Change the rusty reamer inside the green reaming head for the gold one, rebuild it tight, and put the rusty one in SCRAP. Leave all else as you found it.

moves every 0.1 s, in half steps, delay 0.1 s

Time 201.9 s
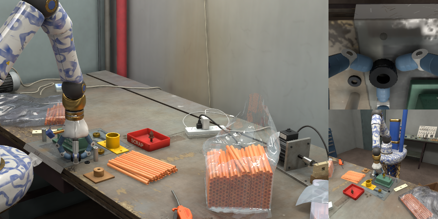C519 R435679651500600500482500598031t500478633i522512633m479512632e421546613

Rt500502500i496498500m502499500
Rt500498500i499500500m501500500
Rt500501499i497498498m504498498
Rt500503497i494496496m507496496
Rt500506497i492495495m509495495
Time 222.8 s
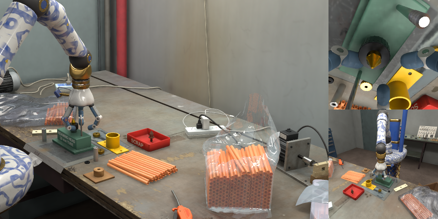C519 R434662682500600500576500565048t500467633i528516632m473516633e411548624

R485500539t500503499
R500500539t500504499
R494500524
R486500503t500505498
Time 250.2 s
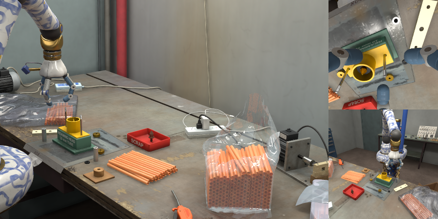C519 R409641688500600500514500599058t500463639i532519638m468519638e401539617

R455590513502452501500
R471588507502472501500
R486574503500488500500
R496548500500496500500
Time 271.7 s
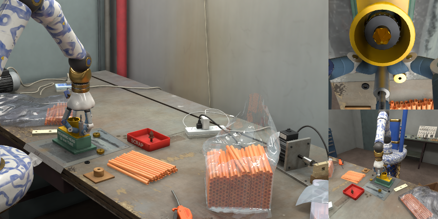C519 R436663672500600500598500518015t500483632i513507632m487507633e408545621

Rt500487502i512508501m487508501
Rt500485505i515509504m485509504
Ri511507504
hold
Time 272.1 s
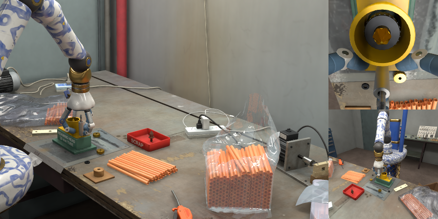C519 R436663672500600500598500518041t500470634i524514633m476513634e408545621

Rm498502501
R500488500t500500499
R500468500
R499442502500498500500t500499500
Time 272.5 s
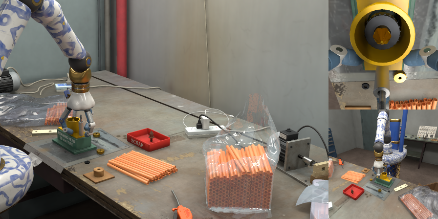C519 R436662672500600500598500518053t500465636i530517636m470517636e408544620

R496418505500494500500t500500501
R486412518500482500500
R470418535500462500500
R453446552500440500500
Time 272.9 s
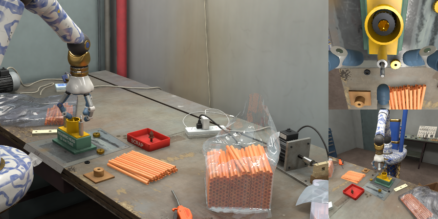C519 R435647674500600500597500523053t500465636i530518636m470517636e404539614

R441480566500424500500
R436510572499416502500
R435528574499416502500
R436538570500418500500
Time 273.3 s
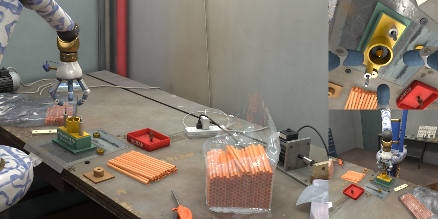C519 R423641686500600500573500568053t500465636i530518636m470517636e402541618

R436542570502418501500
R438548567502422501500
R442556562502428501500
R451568553502438501500
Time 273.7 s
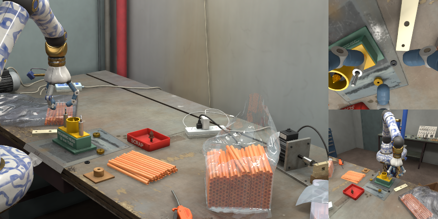C519 R410650701500600499522501598053t500465636i530518636m470517636e403550630

R460580541502450501500
R475580526502466501500
R485568513502482501500
R496544505503494499500
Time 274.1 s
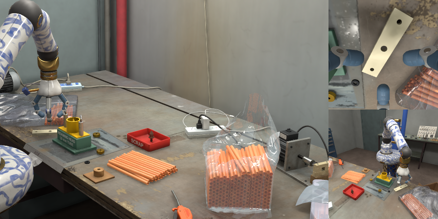C519 R402665710500600499485501599053t500465636i530518636m470517636e403562641

hold
hold
R500498500500500500500
hold
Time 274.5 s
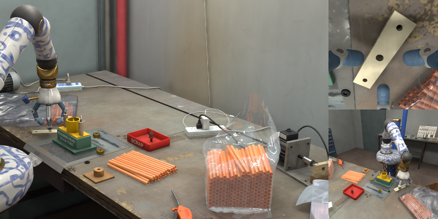C519 R401671711500600500482500598053t500465636i530518636m470517636e403565643

hold
hold
R499514502
R498530504
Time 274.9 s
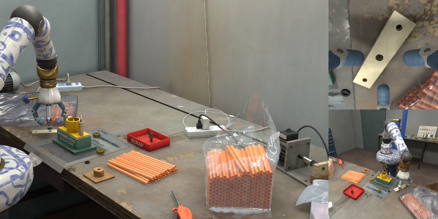C519 R401671711500600500482500598053t500465636i530518636m470517636e403565643

R498534504
R499526502
hold
R500504500
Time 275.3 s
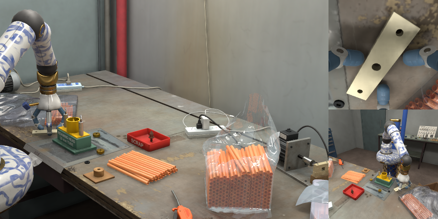C519 R401677712500600500482501598053t500465636i530518636m470517636e403569645

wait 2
R500502500t500506496i495497496m504497496
R501506498t500511496i490494496m509495496
R501508498t500511497i490494497m510494497
R500508500t500497501i501500500m499500500
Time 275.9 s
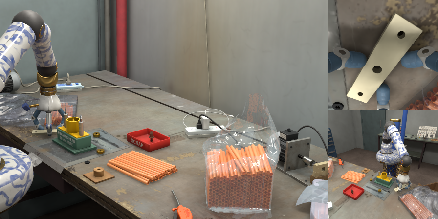C519 R401678712500600500482500598044t500470634i526515633m474515633e403569646

Rt500499501i500498499m500498499
Rt500502499i496495497m503496497
Rt500504499i495495497m505495497
Rt500505499i492494496m508494496
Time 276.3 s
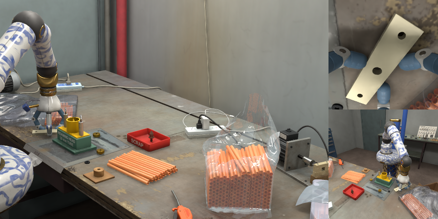C519 R401679712500600500482500598041t500470633i524515632m476515632e403570646

Rt500509496i492494496m508494496
Ri494494497m506494497
R500498500
R500492500i497493498m503493498
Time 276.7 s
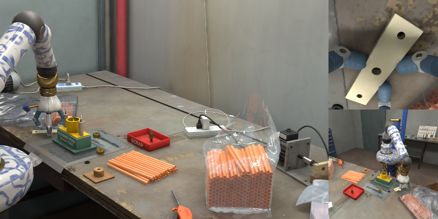C519 R401679712500600499482501598036t500470633i520514631m480514631e403570646

R500484500
R500480500
Ri498492497m502492497
hold
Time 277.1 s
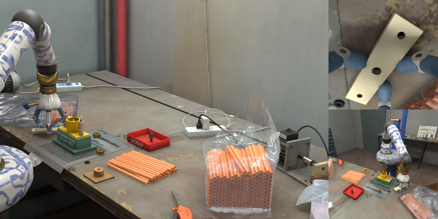C519 R401676712500600500482500598035t500470633i520514632m480514632e403568645

hold
R500476500
R501452498
R503426497500502500500i499492498m501492498e505464474
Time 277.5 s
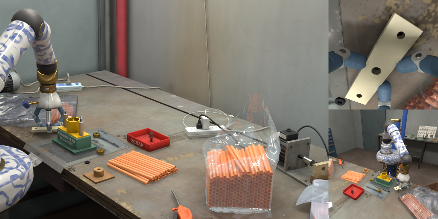C519 R401674712500600500482500598035t500470633i520513632m480513632e403567644

R507410494500506500500
R517402486500518500500
R527406473500528500500
R542418459500544500500
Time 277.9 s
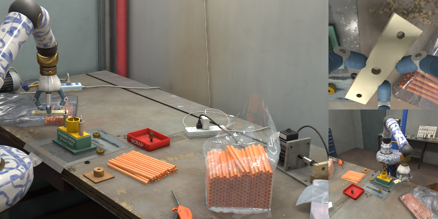C519 R402657710500600500488500599036t500470633i520513632m480513632e403558638

R554432447497556501500
R564450439497566501500
R571466433498572499500
R573476429500576500500
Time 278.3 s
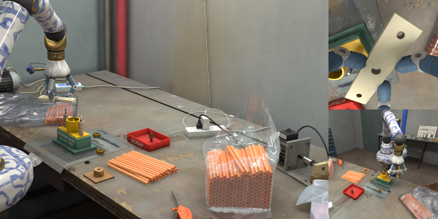C519 R413642700500600500526500597036t500470633i520513632m480513632e404547626

R570484430500574500500
R558502442498560499500
R542520459498542499500
R520526480498522499500
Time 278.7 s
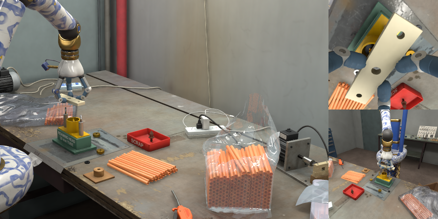C519 R427640686500600501570500572036t500470633i520513632m480513632e404541617

R506522492
R500512500
hold
R500500500
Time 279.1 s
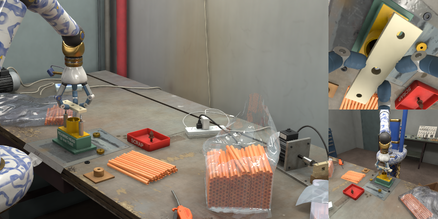C519 R429644683500600500577500564036t500470633i520513632m480513632e405541618

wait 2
R500500500
R500504500
R502508501
R500510500
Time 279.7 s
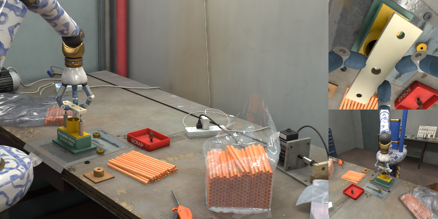C519 R429645683500600500576500565036t500470633i520513632m480513632e405541618

R500510500
R500510500
R500510500
R500510500
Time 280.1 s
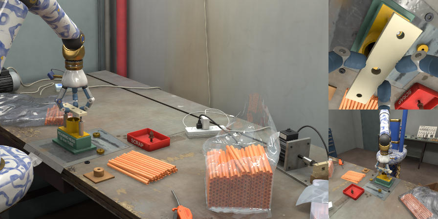C519 R430647684500600500576500565036t500470633i520513632m480513632e406542619

R500512500
R500512500
R500510500
R500510500
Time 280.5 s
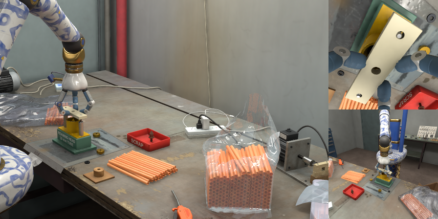C519 R430650684500600500576500565036t500470633i520513632m480513632e406543620

R500510500
R500510500
R500510500
R500508500
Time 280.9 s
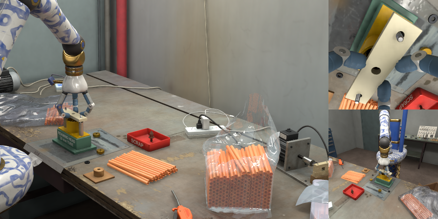C519 R430652684500600500576500565036t500470633i520513632m480513632e407544621

hold
hold
Rt500510495i499492498m500492498
hold
hold
